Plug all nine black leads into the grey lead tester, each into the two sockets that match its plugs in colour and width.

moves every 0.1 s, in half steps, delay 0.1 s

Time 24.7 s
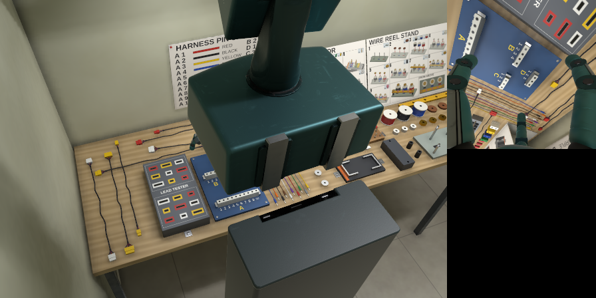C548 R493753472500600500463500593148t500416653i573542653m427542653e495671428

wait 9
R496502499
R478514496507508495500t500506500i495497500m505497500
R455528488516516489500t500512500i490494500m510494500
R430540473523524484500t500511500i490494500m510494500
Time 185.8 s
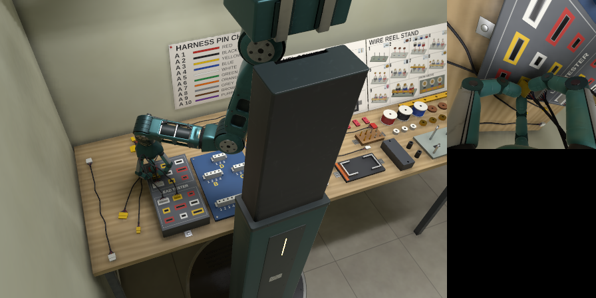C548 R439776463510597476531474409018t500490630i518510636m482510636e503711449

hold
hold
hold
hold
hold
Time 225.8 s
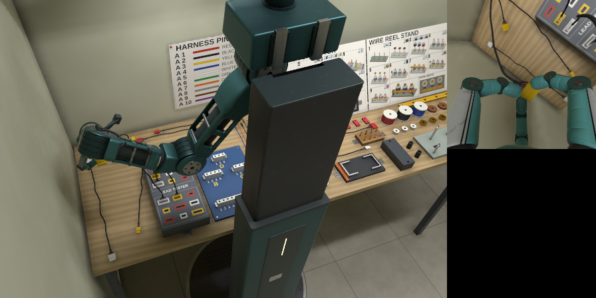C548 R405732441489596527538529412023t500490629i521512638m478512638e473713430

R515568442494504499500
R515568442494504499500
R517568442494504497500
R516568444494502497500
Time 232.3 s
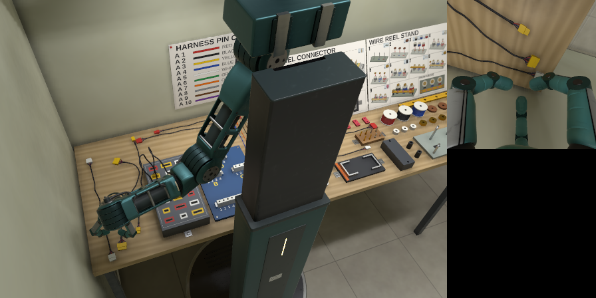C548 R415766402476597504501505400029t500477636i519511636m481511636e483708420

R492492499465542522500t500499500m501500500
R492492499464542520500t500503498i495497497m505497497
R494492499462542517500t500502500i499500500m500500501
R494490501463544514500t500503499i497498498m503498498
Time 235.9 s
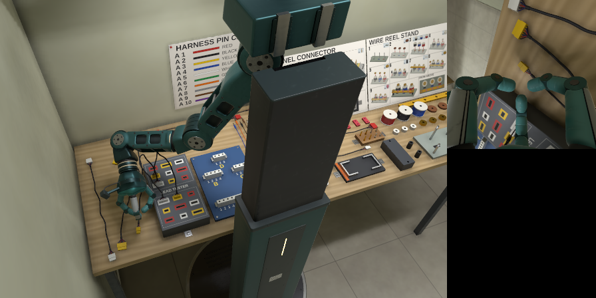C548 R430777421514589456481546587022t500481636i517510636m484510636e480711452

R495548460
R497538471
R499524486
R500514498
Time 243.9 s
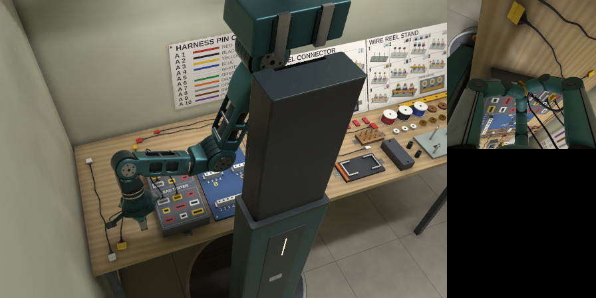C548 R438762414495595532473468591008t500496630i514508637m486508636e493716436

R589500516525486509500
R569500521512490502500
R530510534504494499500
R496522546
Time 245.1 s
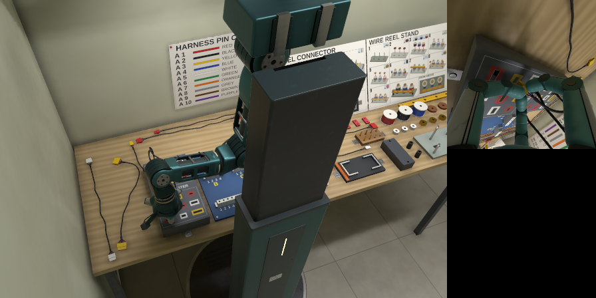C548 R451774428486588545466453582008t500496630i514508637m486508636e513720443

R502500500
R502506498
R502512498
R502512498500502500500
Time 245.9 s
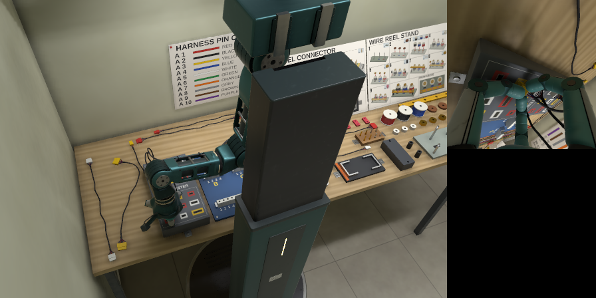C548 R452776427488590541466457584008t500496630i514508637m486508636e513720443

R503498496477502492500
R501500496477502490500
R501500496479502490500
R503500496487500496500
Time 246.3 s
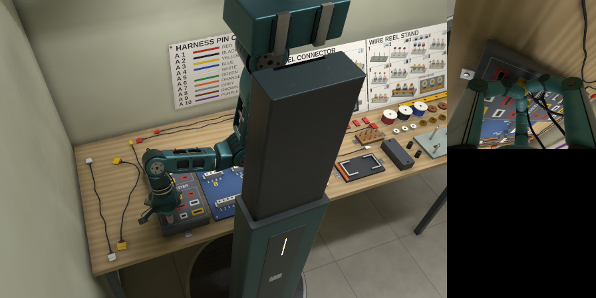C548 R452776426495596526465474590008t500496630i514508637m486508636e513720444

hold
hold
hold
R502504498529500509500
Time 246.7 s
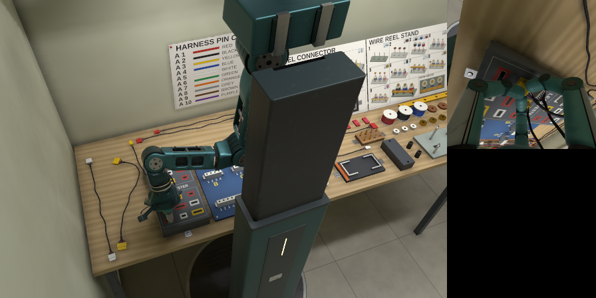C548 R452775426495597523465477591008t500496630i514508637m486508636e513720444

R502504498554500518500
R500504498540500515500
R500504500
R500502500496500499500
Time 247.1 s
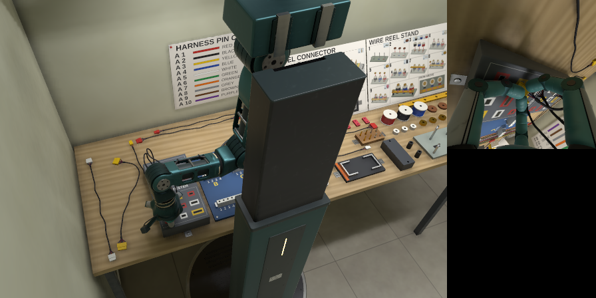C548 R452776426487587547468452582008t500496630i514508637m486508636e513720443

R500502498491500496500
R501502496485502495500
R503500492481502492500
R504500491479502492500
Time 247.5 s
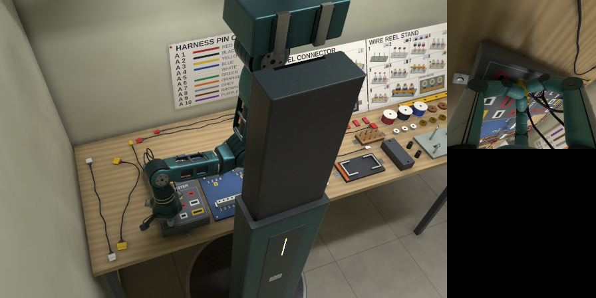C548 R452776426490591539468459586008t500496630i514508637m486508636e513720443

R503502492479502492500
R503502494479502492500
R501502496481502492500
hold
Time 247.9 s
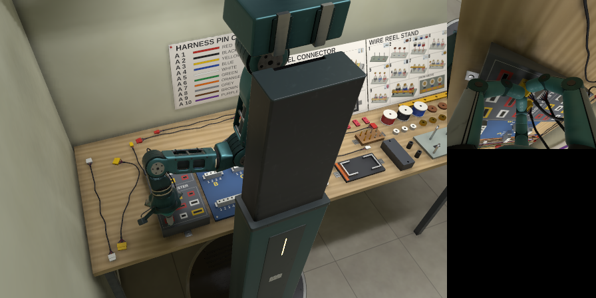C548 R452776425495597525468474591008t500496630i514508637m486508636e513720444

R501504496496500499500
hold
hold
Rm517490487
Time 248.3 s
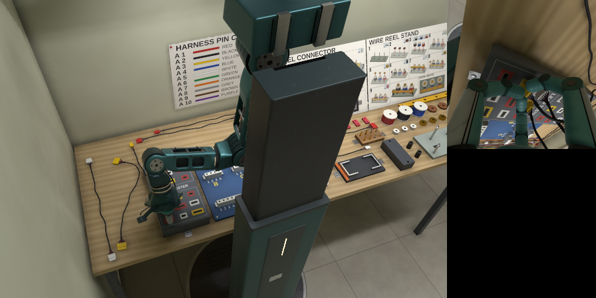C548 R452776425496597523468477592008t500496630i514508636m486508636e513720444

hold
hold
hold
hold
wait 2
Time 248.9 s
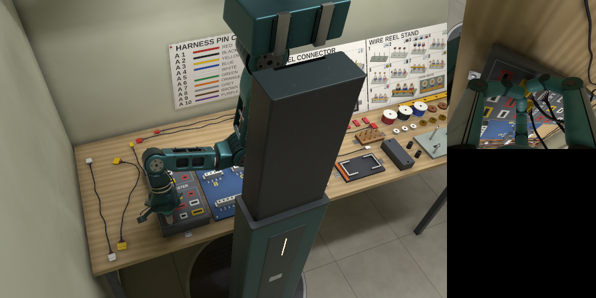C548 R452776425496597523468477592008t500496630i514508637m486508636e513720444

R503498496
R500494498502498500500
R500496500524494504500
R497498504543492510500m516491487
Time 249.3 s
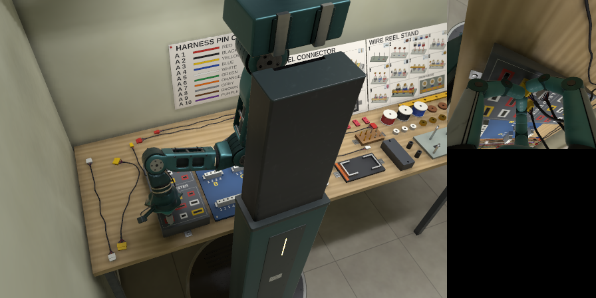C548 R453775424496597523468477592008t500496630i514508637m486508637e513720444

R498498502533494510500
hold
R500500502i484491487
hold
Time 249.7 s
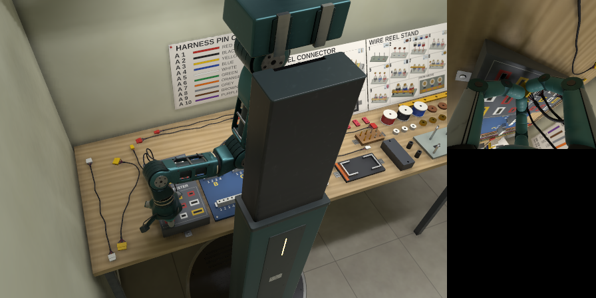C548 R452775425490590543466456583008t500496630i514508637m486508636e512720442

hold
hold
R502504500
R502506500498500498500
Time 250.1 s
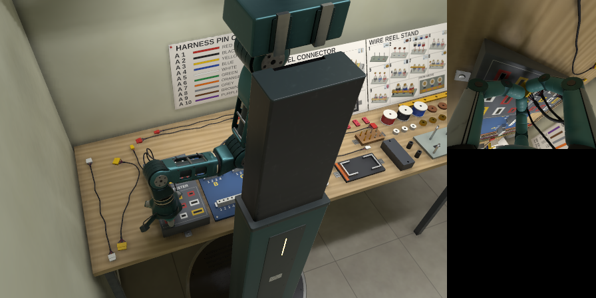C548 R452775426490590543466457583008t500496630i514508637m486508636e512720442

R502508500
R500510500498500500500
R500508498491502496500
R503506496481504492500i483490487
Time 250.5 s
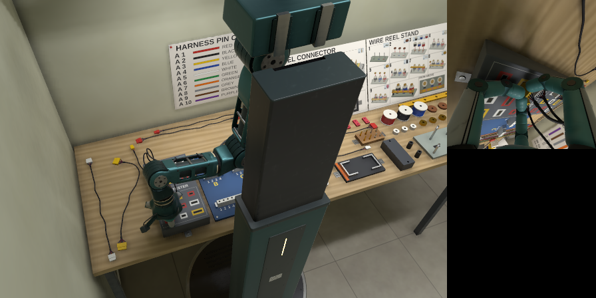C548 R452776426490590542466458584008t500496630i514508637m486508636e512720443

R503506496479504492500i483490486m516491487
R503506496481504492500
R503504496485502493500
R503502496487502494500m517490487
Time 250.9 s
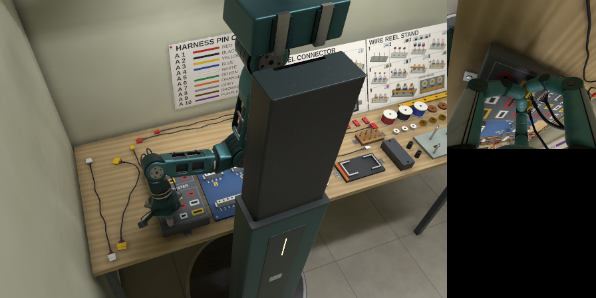C548 R452776425496596529467471590008t500496630i514508636m486508636e512720443

R502504498491502496500
R502504498
hold
hold
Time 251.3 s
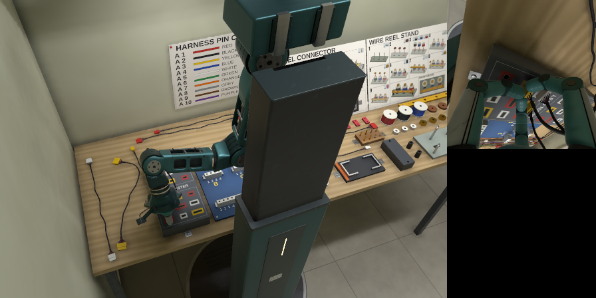C548 R452776424498597523467478592008t500496630i514508637m486508636e511720444

R502506500
R500510500
R500512500502500500500
R502514500
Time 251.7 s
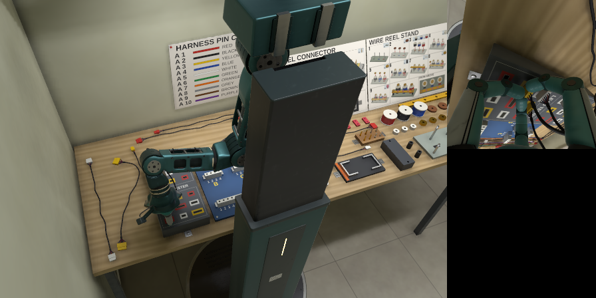C548 R452777425498597523467478592008t500496630i514508636m486508636e511720444

R502516500
R502518500t500500499
R500518502i482490486m518490486
R502514502i484491488m515491489
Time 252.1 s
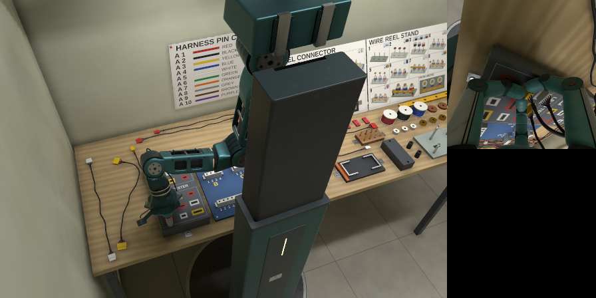C548 R452778424498597524467476591005t500496629i513507635m488507634e511720443

R502514502t500501500i484491489m516491489
R502516502t500502499i483490487m517490487
Ri482490487
Rt500500501i484491489m516491489
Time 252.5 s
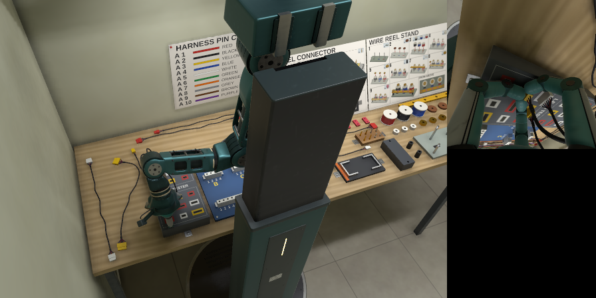C548 R452779424498597524467477591004t500497628i512507633m488507633e511720443

Rt500496503i488493494m511493494
Rt500493505i493496498m507496498
R498500500500500500500
hold
Ri493496496
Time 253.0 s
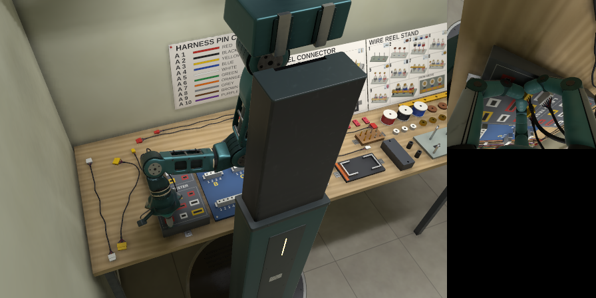C548 R452778424498597524467477592006t500494630i512507634m488507634e511720444

hold
R500500500500500500500
hold
hold
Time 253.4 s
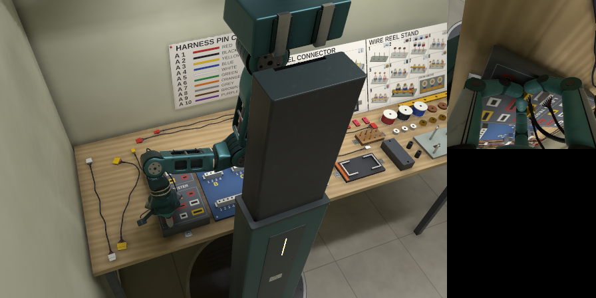C548 R452778424498597523467478592007t500493632i512507634m488507635e512720444

Rt500498501
R500500500500500500500
hold
Rt500499501
hold
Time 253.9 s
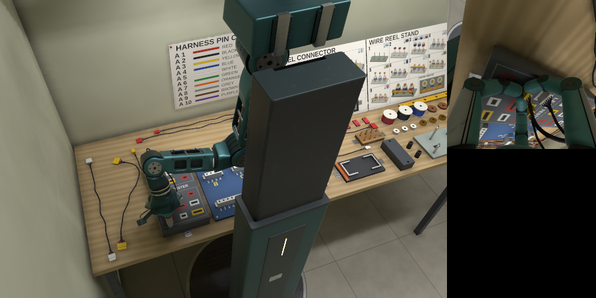C548 R452778424498597523467478592008t500492632i512507635m488507635e512720444

hold
R500510502500500500500t500499501i494496496m506496496
R500518502496500497500t500494503i499499499m501499499
R499518504494500497500t500488504i505503501m495503501
R499516504492500497500t500486506i507504503m493504503
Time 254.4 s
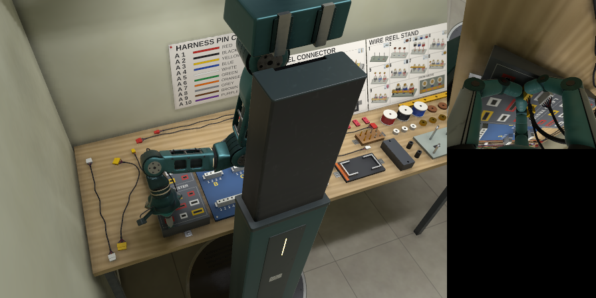C548 R452778424499598521467479592008t500492632i512507634m488507633e511720444

R500514502491500494500t500485506i508505504m492505504
R500514502493500495500t500486506i509505505m491505505
Rt500486506m491505506
Rt500487507m490506507
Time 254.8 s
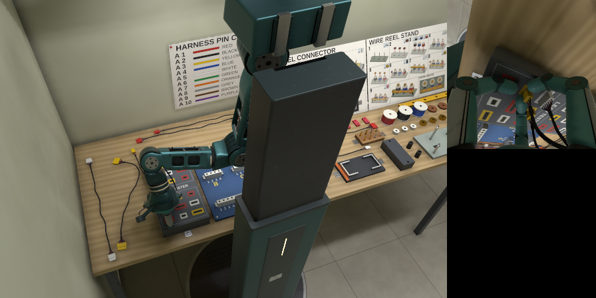C548 R452778424501599514466487593020t500483632i517510635m485508632e510720444

Rt500488508m490506508
Ri504502503m489506508
R503512505t500489509i504502504m488507509
R503502505512500502500m487507509
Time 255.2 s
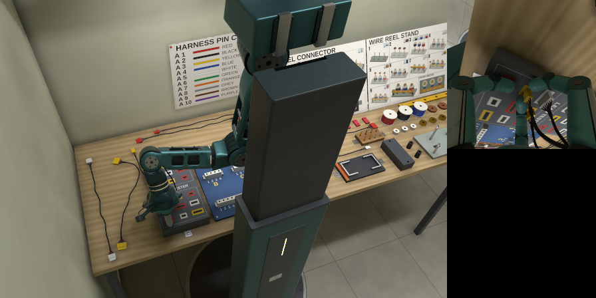C548 R452778424501599513466488593025t500479633i519511636m484509633e510720444

R505490505523500506500m487508509
R506478511518500511500t500491507i501500500m486508507
R505470515510500514500i498499498
R502478511t500501501i497498498m504498497
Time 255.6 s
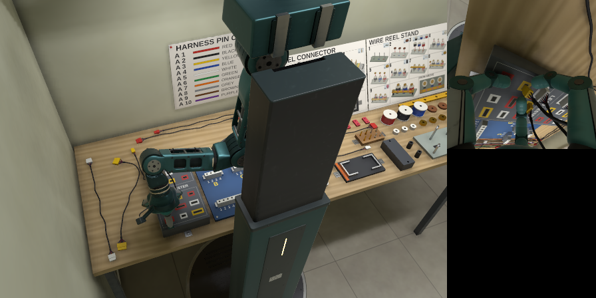C548 R452775425496597523467477592040t500470641i522513639m474515641e512720444

R500492502502498502500t500508496m508495495
Rt500509495
R498500498500500500500t500506496m504498498
R500500500m502499499
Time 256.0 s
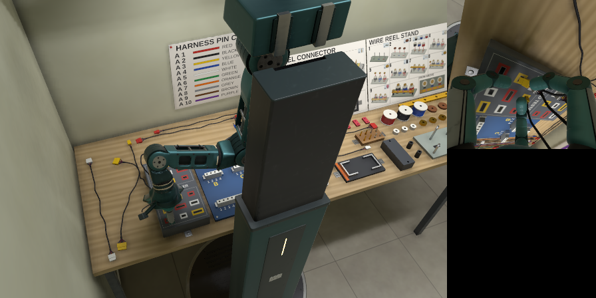C548 R452772426492597524467474591032t500475639i520511637m479512637e514720444

Rt500501499
hold
hold
hold
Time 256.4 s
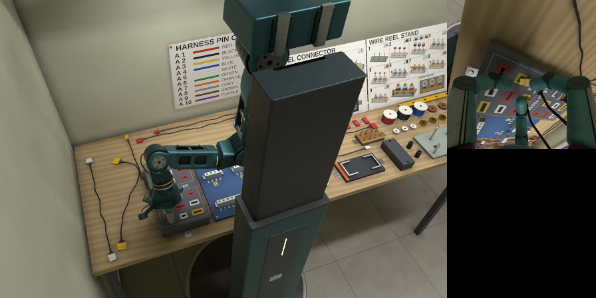C548 R452772426492597524467475591028t500478637i519511637m480511637e514720444

hold
hold
hold
hold
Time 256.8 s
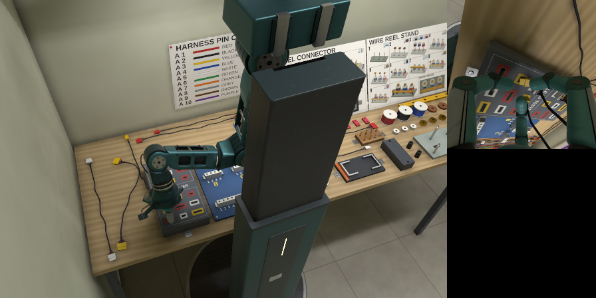C548 R452772426492597524467475591028t500478636i519511637m480511637e514720444

hold
hold
hold
hold
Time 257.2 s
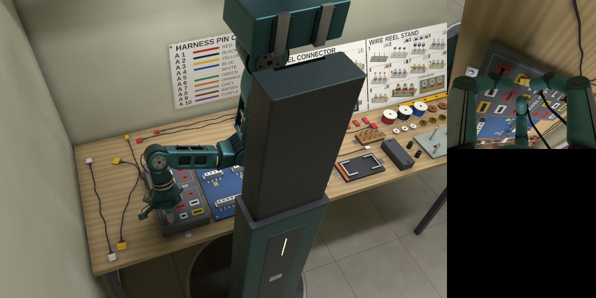C548 R452772426492597524467475591028t500478636i519511637m480511637e514720444

hold
hold
hold
hold
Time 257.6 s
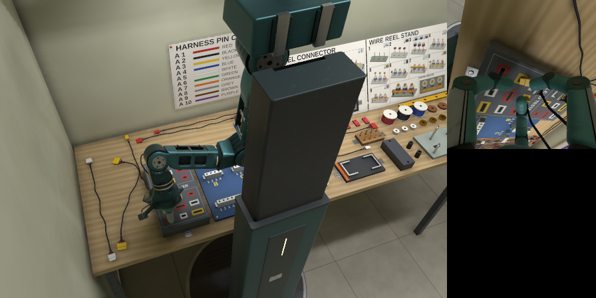C548 R452772426492597524467475591028t500478636i519511637m480511637e514720444

R500502500
Re502488500
Re504478501
Re504472501
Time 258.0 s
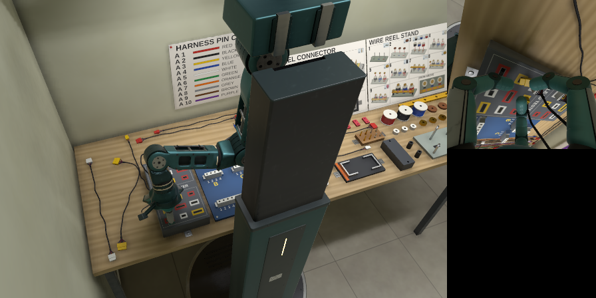C548 R452772426492597524467475591028t500478636i519511637m480511637e514719444

R500502500e504468501
Re502462500
Re502460500
R500500500e500462500
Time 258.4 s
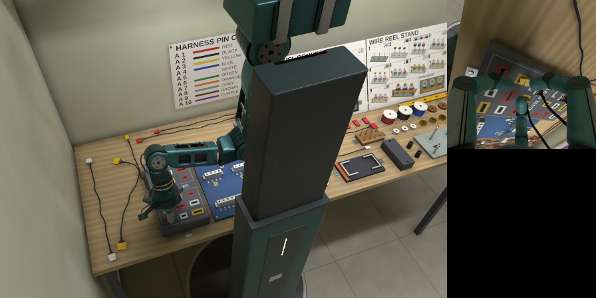C548 R452773426492597524467474591028t500478636i519511637m480511637e515712444

Re500466500
R500498500e500470500
Re500476500
hold
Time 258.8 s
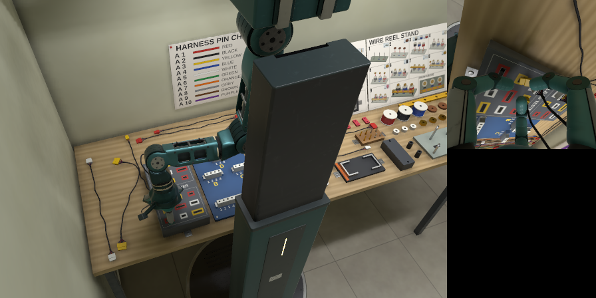C548 R452772426492597524467474591028t500478636i519511637m480511637e514705444

Re500492500
hold
hold
hold
